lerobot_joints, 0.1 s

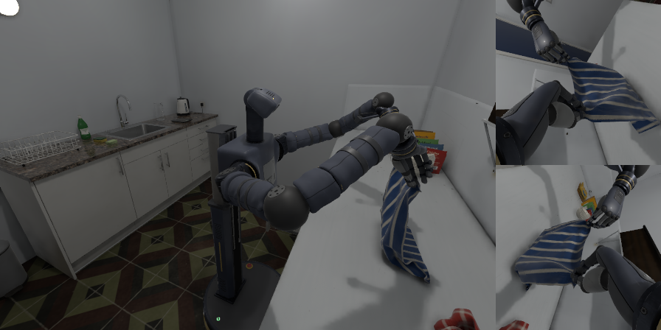R joints 112 40 -79 89 107 -66 -41, 585 -103 1215, 50 0 -87, 8 100 5, 0, tips 15 44 123, 22 47 125, 8 52 127, -13 47 121, -27 49 110. L joints 102 40 -64 89 100 -76 -41, 585 122 1215, 49 0 -87, -8 100 -4, 0, tips 15 -42 124, 22 -53 126, 2 -46 125, -12 -47 122, -28 -49 109. Torso joints 650. Base. Camera 417 -806 1525, -41 82 -41, 90 44 -1
{"right_j1.pos": 112.0, "right_j2.pos": 40.3, "right_j3.pos": -79.3, "right_j4.pos": 88.8, "right_j5.pos": 107.3, "right_j6.pos": -66.4, "right_j7.pos": -40.9, "right_grip.pos": 0, "right_thumb_x.pos": 14.6, "right_thumb_y.pos": 43.7, "right_thumb_z.pos": 123.3, "right_index_x.pos": 21.5, "right_index_y.pos": 47.4, "right_index_z.pos": 124.7, "right_middle_x.pos": 8.0, "right_middle_y.pos": 51.9, "right_middle_z.pos": 126.6, "right_ring_x.pos": -12.8, "right_ring_y.pos": 47.2, "right_ring_z.pos": 121.2, "right_little_x.pos": -27.3, "right_little_y.pos": 49.4, "right_little_z.pos": 109.7, "left_j1.pos": 102.0, "left_j2.pos": 39.9, "left_j3.pos": -63.9, "left_j4.pos": 88.7, "left_j5.pos": 99.8, "left_j6.pos": -75.6, "left_j7.pos": -41.1, "left_grip.pos": 0, "left_thumb_x.pos": 15.2, "left_thumb_y.pos": -41.5, "left_thumb_z.pos": 124.0, "left_index_x.pos": 22.4, "left_index_y.pos": -52.9, "left_index_z.pos": 126.5, "left_middle_x.pos": 2.5, "left_middle_y.pos": -46.2, "left_middle_z.pos": 124.6, "left_ring_x.pos": -12.3, "left_ring_y.pos": -46.8, "left_ring_z.pos": 121.9, "left_little_x.pos": -27.5, "left_little_y.pos": -49.3, "left_little_z.pos": 109.2, "t1.pos": 649.9, "forward.pos": 0.0, "left.pos": 0.0, "turn_left.pos": 0.0}

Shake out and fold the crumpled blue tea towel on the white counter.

{"right_j1.pos": 111.1, "right_j2.pos": 42.9, "right_j3.pos": -79.4, "right_j4.pos": 94.3, "right_j5.pos": 107.2, "right_j6.pos": -65.7, "right_j7.pos": -37.5, "right_grip.pos": 0, "right_thumb_x.pos": 20.3, "right_thumb_y.pos": 79.4, "right_thumb_z.pos": 101.9, "right_index_x.pos": 18.3, "right_index_y.pos": 26.2, "right_index_z.pos": 113.6, "right_middle_x.pos": 5.1, "right_middle_y.pos": 38.7, "right_middle_z.pos": 119.4, "right_ring_x.pos": -12.7, "right_ring_y.pos": 47.6, "right_ring_z.pos": 121.2, "right_little_x.pos": -27.1, "right_little_y.pos": 49.8, "right_little_z.pos": 109.6, "left_j1.pos": 101.1, "left_j2.pos": 42.5, "left_j3.pos": -64.7, "left_j4.pos": 94.1, "left_j5.pos": 100.6, "left_j6.pos": -74.9, "left_j7.pos": -37.8, "left_grip.pos": 0, "left_thumb_x.pos": 20.6, "left_thumb_y.pos": -79.8, "left_thumb_z.pos": 101.6, "left_index_x.pos": 17.8, "left_index_y.pos": -25.9, "left_index_z.pos": 113.2, "left_middle_x.pos": 5.4, "left_middle_y.pos": -37.0, "left_middle_z.pos": 119.4, "left_ring_x.pos": -12.3, "left_ring_y.pos": -46.9, "left_ring_z.pos": 122.0, "left_little_x.pos": -27.7, "left_little_y.pos": -50.0, "left_little_z.pos": 109.2, "t1.pos": 650.8, "forward.pos": 0.0, "left.pos": 0.0, "turn_left.pos": 0.0}
